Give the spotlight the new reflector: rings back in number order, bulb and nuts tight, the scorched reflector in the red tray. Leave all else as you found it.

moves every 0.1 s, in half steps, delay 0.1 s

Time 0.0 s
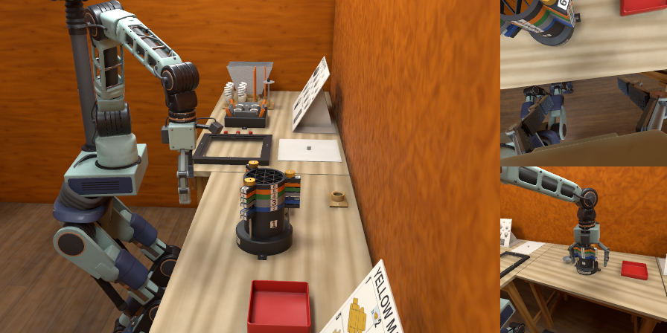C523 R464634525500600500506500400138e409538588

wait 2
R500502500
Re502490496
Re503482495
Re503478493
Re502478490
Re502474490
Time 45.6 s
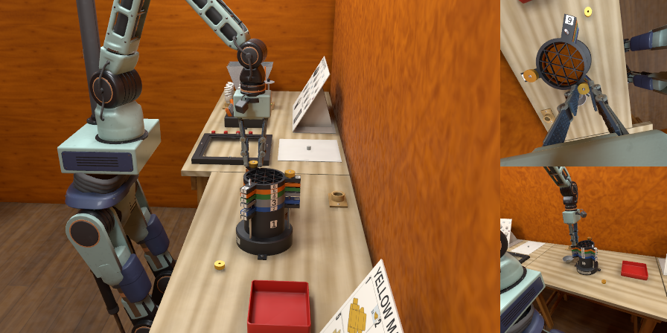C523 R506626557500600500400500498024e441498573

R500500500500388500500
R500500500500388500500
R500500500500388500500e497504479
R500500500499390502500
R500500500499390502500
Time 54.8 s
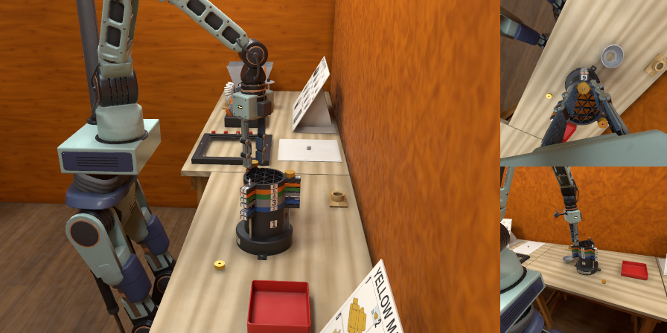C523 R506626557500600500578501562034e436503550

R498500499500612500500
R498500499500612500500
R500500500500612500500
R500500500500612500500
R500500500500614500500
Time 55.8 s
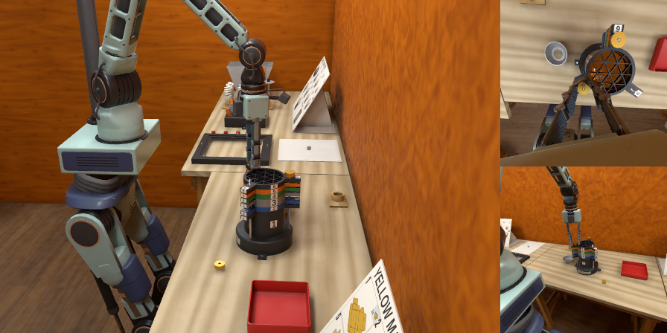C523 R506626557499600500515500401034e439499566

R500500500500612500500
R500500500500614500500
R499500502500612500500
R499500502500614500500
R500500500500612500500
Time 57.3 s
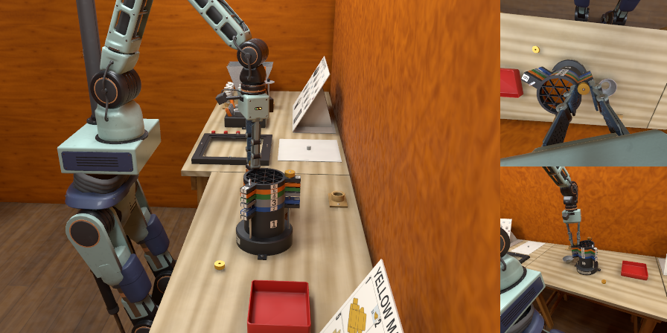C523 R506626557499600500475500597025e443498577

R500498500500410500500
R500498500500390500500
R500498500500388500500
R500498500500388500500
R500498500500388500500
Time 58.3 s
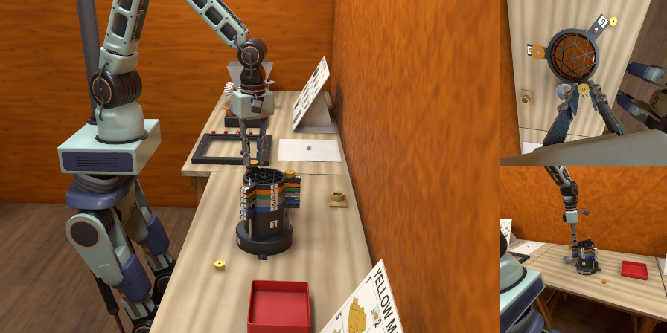C523 R506626557499600500412500453024e440499571

R500496500500388500500
R500496500500388500500
R500496500500386500500
R500496500500386500500e494502475
R500496500500386500500
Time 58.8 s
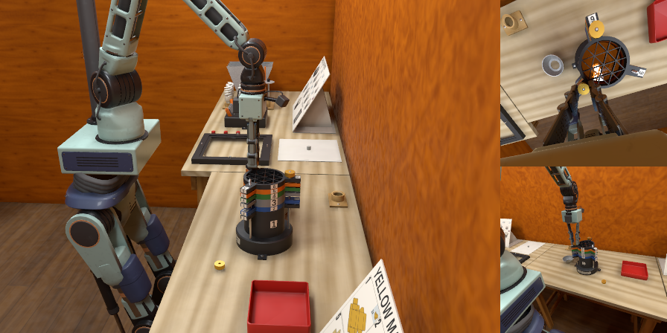C523 R506625557499600500497500400024e439499567

R500496500500386500500
R500496500500386500500
R500496500500388500500
R500496500500386500500
R500496500500386500500
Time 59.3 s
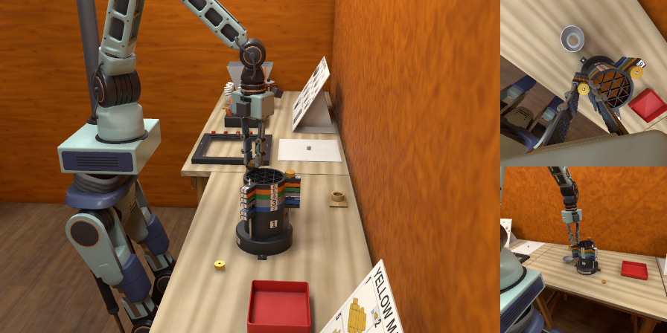C523 R506625557500600500585500448024e438500561

R500496500500388500500e491510467
R500496500500386500500
R500496500500386500500
R500496500500386500500
R500496500500396500500
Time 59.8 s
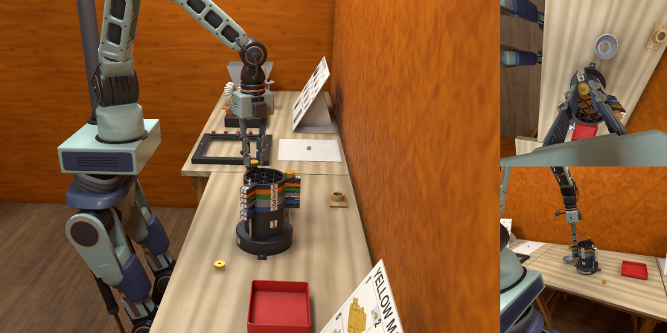C523 R506625557500600500587500550024e436503552

R500496500500434500500
hold
R500496500500496500500
hold
hold
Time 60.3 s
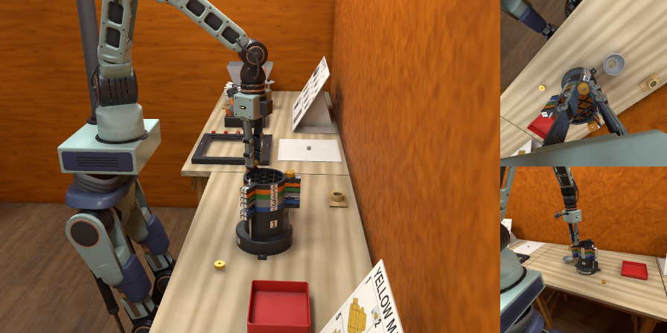C523 R506625557500600500552500585024e435505547

R500496500500500500510
R500498500500508500500
R500498500500548500500
R499502502500590500500e507490528
R499500502500610500500
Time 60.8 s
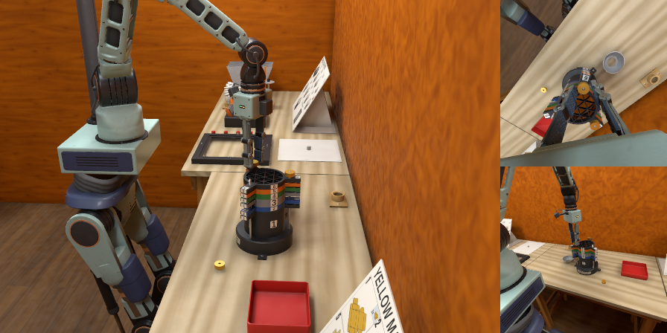C523 R506625557500600500563500577034e435504549

R498500499500612500500
R500500500500612500500
R500500500500612500500
R500500500500612500500
R500500500500612500500
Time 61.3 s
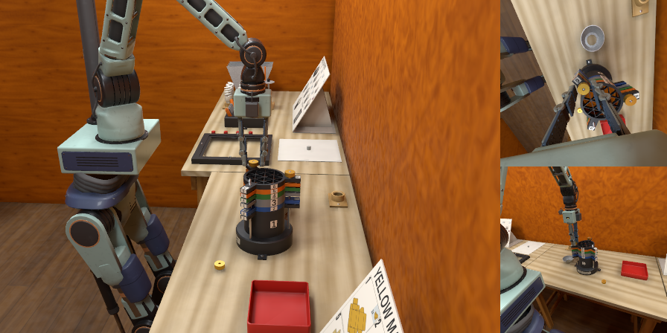C523 R506625557500600500599500483034e437501558

R500500500500612500500
R500500500500614500500
R500500500500612500500
R500500500500612500500
R500498500500614500500
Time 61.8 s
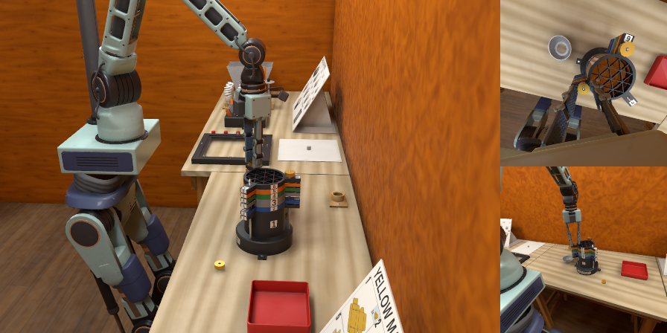C523 R506625557499600500535500406034e439499565

R500500500500612500500e504498511
R500500500500614500500
R500500500500614500500
R499500502500612500500
R500500500500612500500
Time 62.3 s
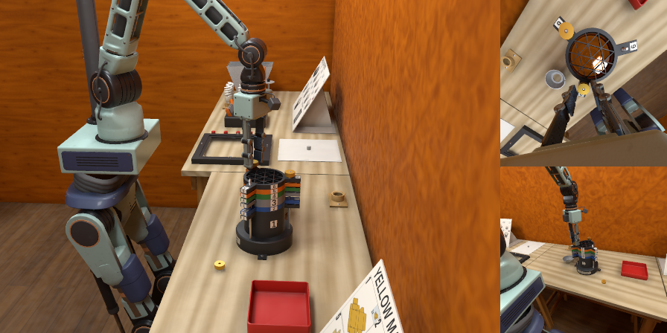C523 R506625557499600500435500424034e440498570

R500500500500612500500
R500500500500612500500
R500500500500612500500
R500500500500614500500
R500500500498612499500
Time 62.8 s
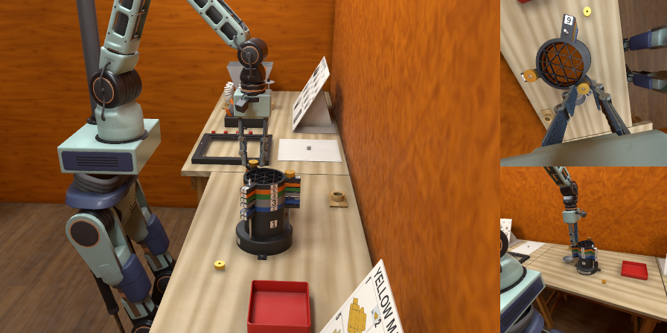C523 R506625557499600500402499519034e441498574

R500500500498614499500
R500500500500612500500e501500507
R500500500500606500480
R500498500500568500500
R501498503500516500500
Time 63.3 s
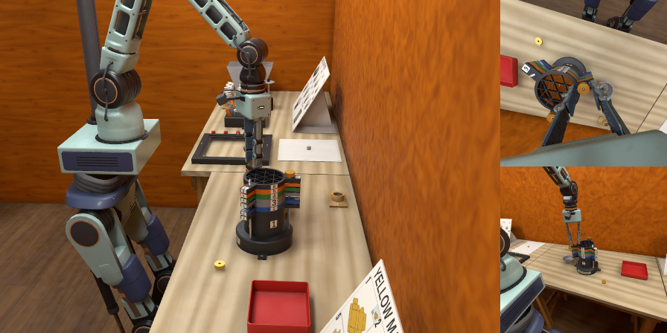C523 R506625557499600500466500594032e442498577

R500498500500456500500
R500498500500410500500
R500498500500390500500
R500498500500388500500
R500498500500388500500
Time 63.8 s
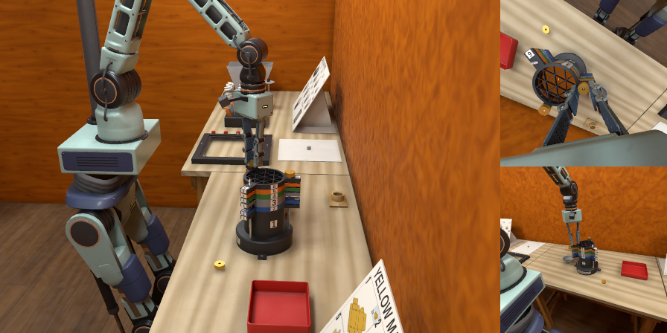C523 R506625557500600500429500571024e442498576

R500498500500384500500
R500498500500384500500
R500498500500388500500e494502480
R500498500500388500500
R500498500500386500500
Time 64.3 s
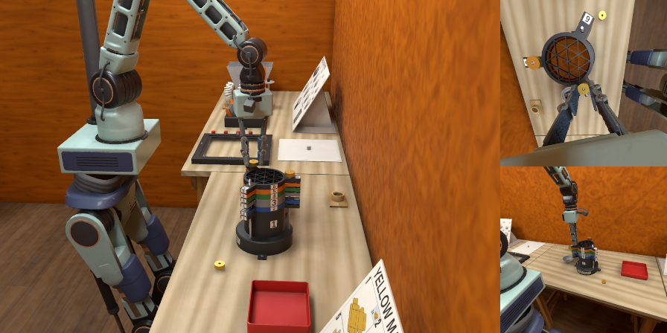C523 R506625557500600500404500473024e440498572

R500498500499386502500
R500498500499386502500
R500498500500386500500
R500498500500386500500
R500498500500386500500
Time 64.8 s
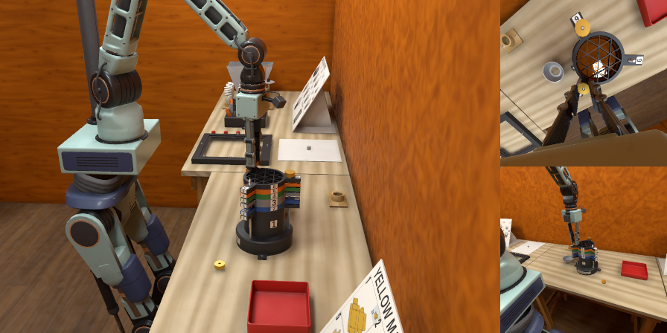C523 R506625557500600500476500403024e439499568

R500498500500386500500e494504475
R500498500500388500500
R500496500500386500500
R500496500500388500500
R500496500500388500500
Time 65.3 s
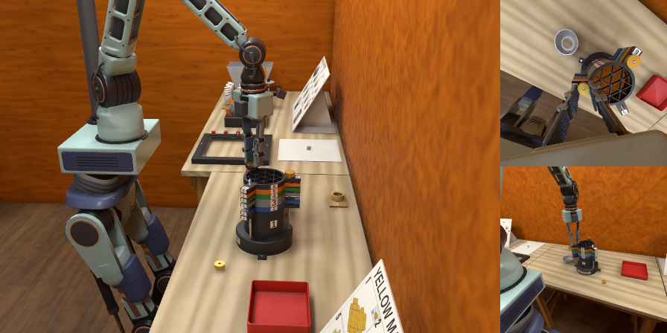C523 R506625557499600500573500432024e438500563

R500496500500388500500
R500496500500386500500e493508468
R500496500500386500500
R500496500500388500500
R500496500500388500500
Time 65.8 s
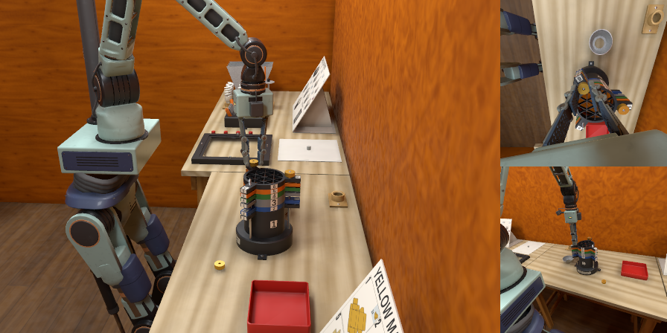C523 R506625557499600500595501530024e436502555

R500496500500394500500
R500496500500434500500
R500496500500476500500
hold
hold
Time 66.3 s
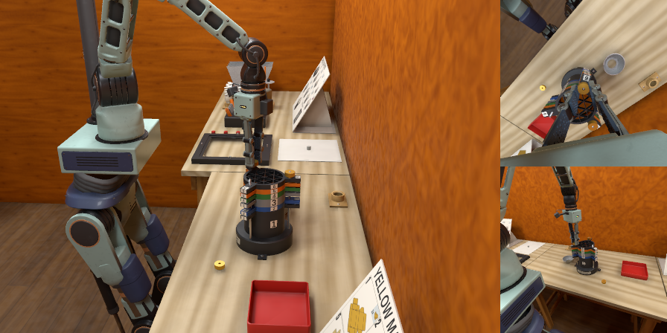C523 R506625557499600500552500585024e435504548

R500496500500500500510
hold
hold
hold
R499502502500510500500
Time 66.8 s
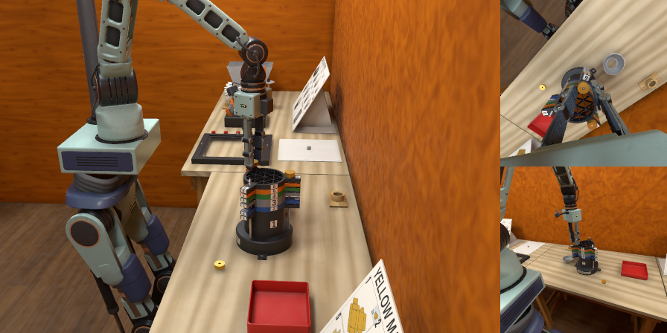C523 R506624557500600500552500586034e435504548

R499502502500550500500e502496514
R499500502500592500500
R500500500500612500500
R500500500500614500500
R500500500500614500500
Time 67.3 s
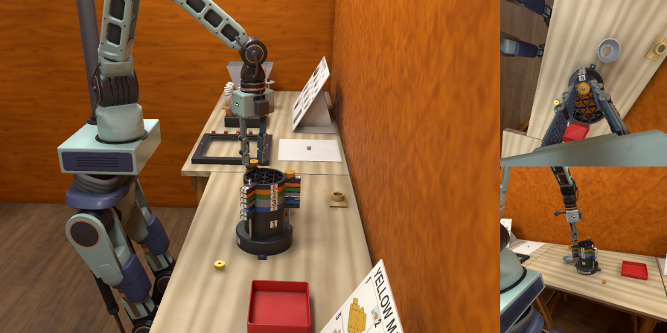C523 R506625557500600500590500543034e436502554

R500500500500616500500
R500500500500618500500
R500500500500616500500
R500500500500618500500
R500500500500616500500
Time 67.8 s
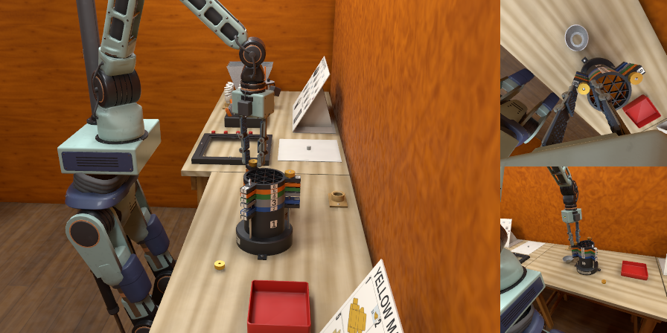C523 R506625557500600500580500440034e438500563

R500500500500616500500e505498513
R500500500500614500500
R500500500500614500500
R500500500500618500500
R500500500500618500500
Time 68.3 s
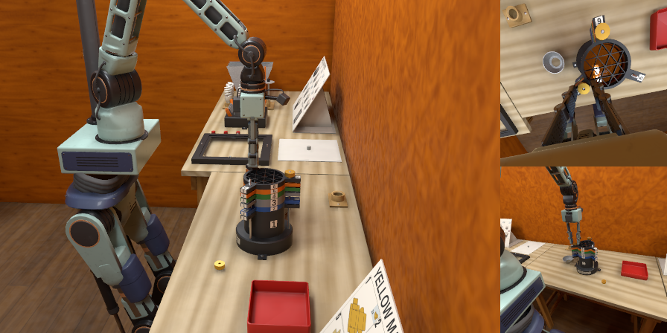C523 R506625557500600500485500401034e439499568

R500500500500614500500
R500500500500616500500
R500500500500608500480
R500500500500566500500
R500500500500524500500
